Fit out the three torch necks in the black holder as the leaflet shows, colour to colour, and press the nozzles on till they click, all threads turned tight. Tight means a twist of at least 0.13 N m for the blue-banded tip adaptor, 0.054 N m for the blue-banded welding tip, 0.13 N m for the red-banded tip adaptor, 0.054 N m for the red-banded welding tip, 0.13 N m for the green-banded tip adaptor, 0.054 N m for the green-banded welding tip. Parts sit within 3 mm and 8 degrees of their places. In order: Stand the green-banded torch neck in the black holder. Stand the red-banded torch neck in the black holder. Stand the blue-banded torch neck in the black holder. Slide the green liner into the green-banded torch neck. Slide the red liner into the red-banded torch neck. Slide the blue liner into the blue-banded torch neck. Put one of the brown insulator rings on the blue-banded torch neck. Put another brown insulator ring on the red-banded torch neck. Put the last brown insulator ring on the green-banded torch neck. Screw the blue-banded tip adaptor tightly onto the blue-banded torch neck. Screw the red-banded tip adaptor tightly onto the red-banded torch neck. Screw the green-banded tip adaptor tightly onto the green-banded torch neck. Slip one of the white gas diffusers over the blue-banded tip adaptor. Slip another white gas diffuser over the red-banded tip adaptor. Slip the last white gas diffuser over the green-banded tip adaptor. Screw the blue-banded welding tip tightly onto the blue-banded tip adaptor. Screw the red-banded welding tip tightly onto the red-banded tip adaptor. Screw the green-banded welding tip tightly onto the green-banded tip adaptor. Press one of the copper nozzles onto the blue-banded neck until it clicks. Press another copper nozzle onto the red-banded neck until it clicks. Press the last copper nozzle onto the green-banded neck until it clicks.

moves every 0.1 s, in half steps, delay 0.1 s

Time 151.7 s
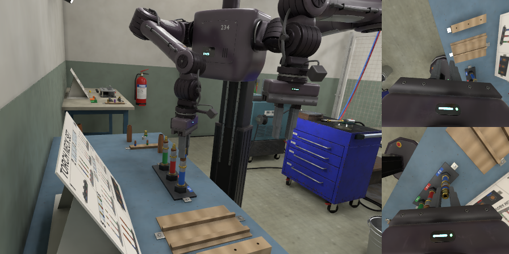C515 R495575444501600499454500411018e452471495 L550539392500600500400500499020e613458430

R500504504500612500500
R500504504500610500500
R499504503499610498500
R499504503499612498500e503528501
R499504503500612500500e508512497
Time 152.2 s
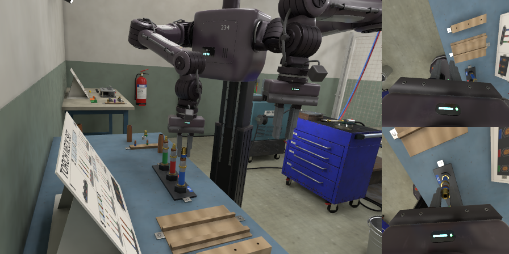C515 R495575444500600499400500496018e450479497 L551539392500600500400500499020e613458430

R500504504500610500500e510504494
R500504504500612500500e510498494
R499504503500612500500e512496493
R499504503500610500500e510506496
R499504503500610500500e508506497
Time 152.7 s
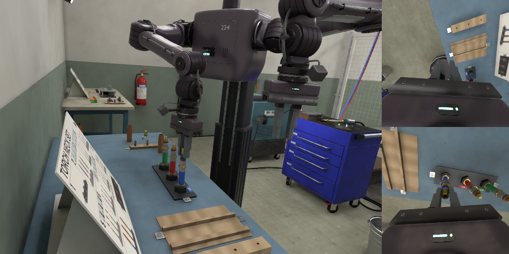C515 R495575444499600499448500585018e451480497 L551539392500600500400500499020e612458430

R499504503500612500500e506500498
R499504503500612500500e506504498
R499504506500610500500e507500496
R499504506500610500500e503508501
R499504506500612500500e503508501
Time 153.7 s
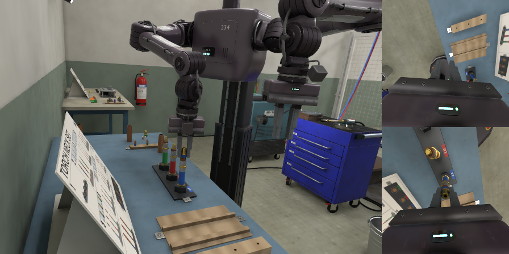C515 R495575444500600501600500502018e451480497 L551539392500600500400500499020e613458430

R500506504500522500500
hold
hold
R499506506502500499510
R499506506502500499509
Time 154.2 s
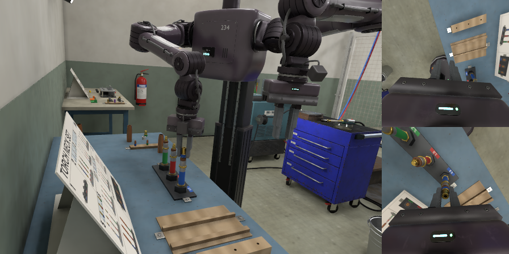C515 R495575443500600501596500473018e451481497 L551539392500600500400500499020e612458430

hold
hold
R499498503497492499500
R499496503497452499500
R499496503500410500500e516458488
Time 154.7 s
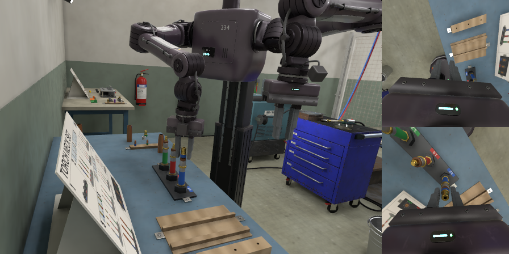C515 R494576444500600501598500481027e450481497 L551539392500600500400500499020e613458430

R502498503500390500500e523446483
R499498503500388500500
R499498503500388500500
R499496503500386500500
R499496503500386500500
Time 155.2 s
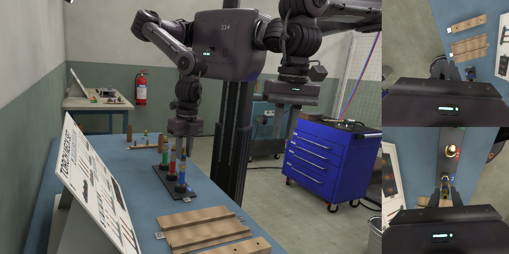C515 R495576444499600501574500568027e454471494 L551539392500600500400500499020e613458430

R499498503499388498500e510484496
R500498504499388498500e506494498
R499498503500386500500e503498498
R499498503500386500500e503498498
R499498503500388500500e502502499
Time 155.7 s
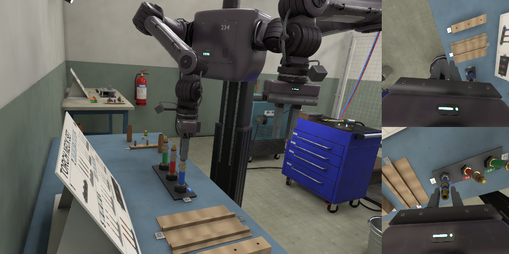C515 R494575444499600500474499597027e456466494 L551539392500600500400500499020e613458430

R499498503500388500500e502500499
R499498503500386500500e502500499
R499498503500386500500e502504499
R500498504500388500500e502504499
R500498504499388498500e500498500
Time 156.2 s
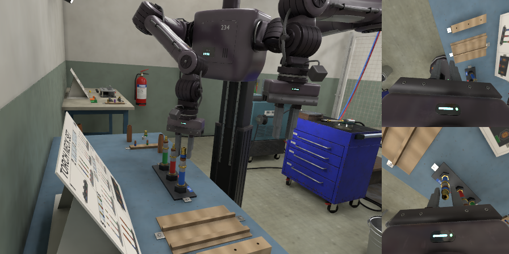C515 R494575444499600500402499522027e456465494 L551539392500600500400500499020e613458430

R499498503499386498500e506500498
R499498503500386500500e502508499
R499498503500386500500e503506498
R499498503500388500500e503504498
R502498503500388500500e510500496
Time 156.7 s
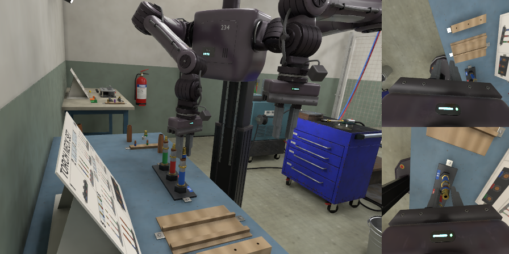C515 R494575444500600500436500424027e455465494 L551539392500600500400500499020e613458430

R502498503500386500500e510498496
R499498503500394500473
R498498504500434500500
hold
hold
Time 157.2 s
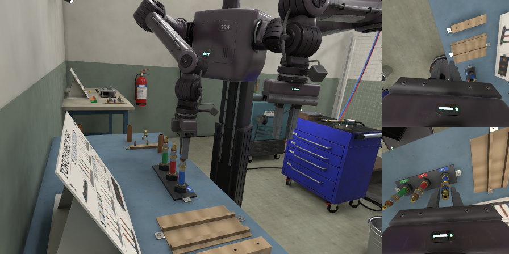C515 R495575444500600500523500403027e457462494 L551539392500600500400500499020e613458430

hold
hold
R499500503500508500500
R499500503500548500500
R500500504500592500500
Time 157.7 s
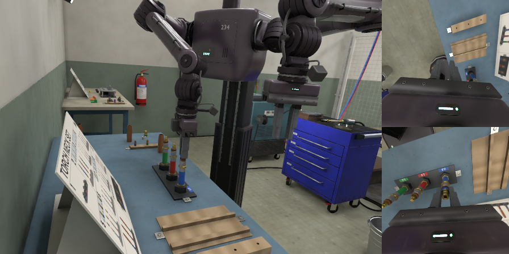C515 R495575444500600500522500402018e457462494 L551539392500600500400500499020e613458430

R499500503500610500500
R499500503500612500500
R500500504500612500500
R500500504498614501500
R500500504500614500500
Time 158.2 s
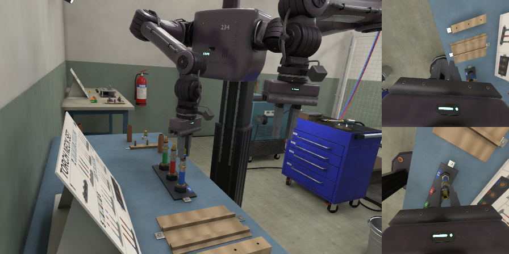C515 R495575443500600500430500428018e452472495 L551539392500600500400500499020e613458430

R499500506500612500500
R499500506500612500500
R500500504500614500500e504516500
R500500504500614500500e508502495
R500500504500612500500e508504495
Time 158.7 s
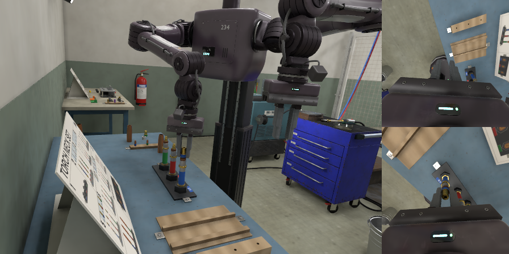C515 R495575444500600499404500529018e450480497 L551539392500600500400500499020e613458430

R499500503500612500500e508500495
R499500503502614499500e506502498
R500500504500614500500e508504495
R500500504500614500500e507498496
R500500504500612500500e507502496
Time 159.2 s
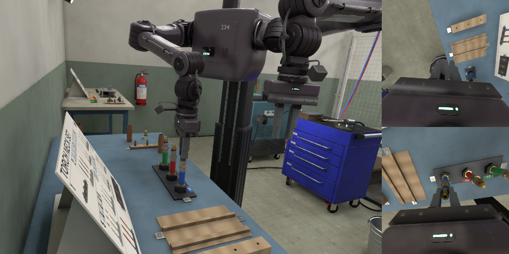C515 R495575444500600500492500600018e450480497 L551539392500600500400500499020e613458430

R500500504500612500500e508504495
R500500504502614499500e508500495
R499500503502614499500e506504498
R500500504500614500500e503504501
R500500504500614500500e505502497
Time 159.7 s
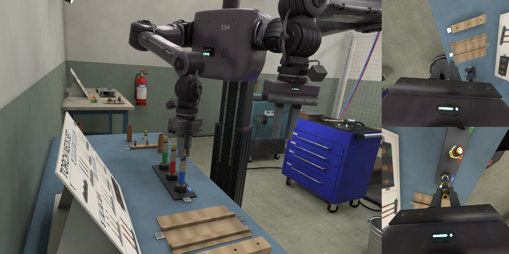C515 R495575444500600500578500562018e450480497 L551539392500600500400500499020e613458430

R499500503500612500500e503504501
R499500503500604500500
R499500503500566500500
hold
R499500503500504500500
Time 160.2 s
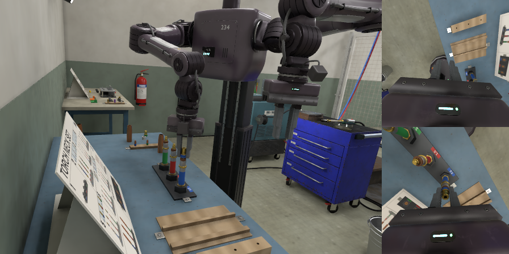C515 R495575444500600500597500475018e450483497 L551539392500600500400500499020e613458430

hold
hold
R500500504500498500510
R500500504500498500509
hold
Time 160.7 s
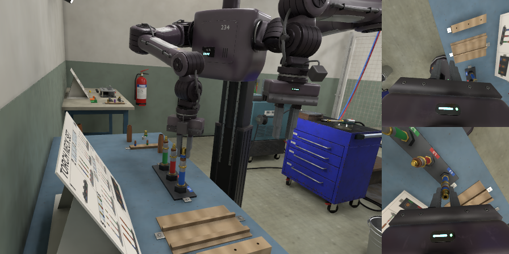C515 R495575444500600500596500473018e450483498 L551539392500600500400500499020e613458430

hold
R499498503
hold
R499498503500492500500
R499498503500452500500e507482493
R499498503499410498500
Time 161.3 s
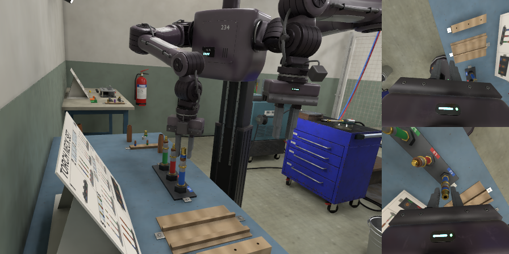C515 R495575444500600501597500476027e450483497 L551539392500600500400500499020e613458430

R499498503499390498500
R499498503500386500500e512466493
R500498504500388500500
R500498504500388500500
R499498503500386500500e521460489
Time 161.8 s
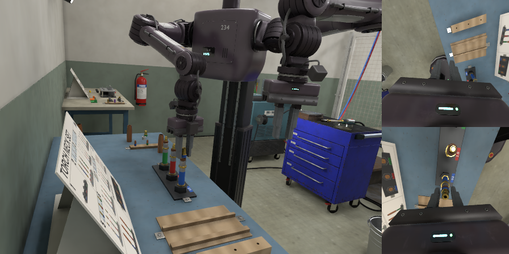C515 R495575444500600501574500568027e452474495 L551539392500600500400500499020e613458430

R498498501500386500500
R499498503500388500500
R500498504499388498500e508488497
R499498503499386498500e502498499
R498498504500386500500e502508499
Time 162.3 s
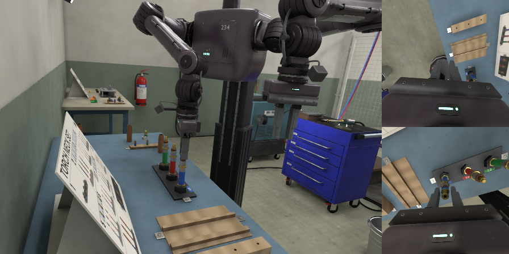C515 R495575444500600501474499597027e456466494 L551539392500600500400500499020e613458430

R499498503498388501500e502504499
R499500503500388500500e503500498
R499498503500386500500e503498498
R502498503500386500500e503500498
R499500503500386500500e503506498
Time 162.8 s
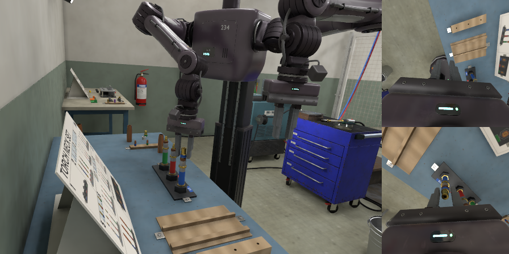C515 R495575444500600500402500522027e456465494 L551539392500600500400500499020e613458430

R499498503500386500500e502504499
R499498503499388498500e506498498
R499498503499388498500e506500498
R499498503500386500500e503504498
R500498504500386500500e503506498
